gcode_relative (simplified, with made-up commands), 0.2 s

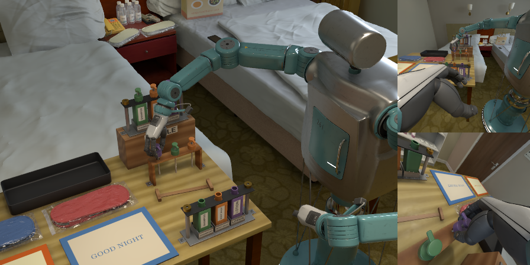R 642 -311 140, 0 0 -100, 85 52 0, 24, tips 15 27 124, 24 66 125, 6 67 125. L 400 320 252, -56 -32 -76, -50 86 0, 58, tips 15 -10 124, 24 -83 125, 7 -83 125. Base. Camera 1083 1096 1220, -33 -76 -56, -92 40 -1

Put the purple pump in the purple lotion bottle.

T1 G91 G1 X0.0 Y0.0 Z37.2 A0.0 B0.0 C-2.5 S9.6
T1 M100 (thumb) 0.0 -2.7 1.0
T1 M100 (index) 0.1 1.0 0.5
T1 M100 (middle) 0.2 1.1 0.5
T2 G91 G1 X0.0 Y0.0 Z0.0 A0.0 B0.0 C0.0 S58.4
